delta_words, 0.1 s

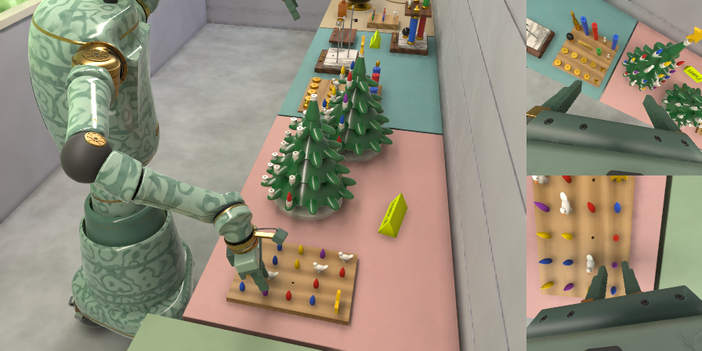R -5 836 751, 32 95 1, 1 1 -100, 26. L 100 497 1592, 50 87 -1, 0 -1 -100, 110. Base. Camera 901, 0 59 81, 100 1 0

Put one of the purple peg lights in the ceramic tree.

R down 9 away 1 close 3
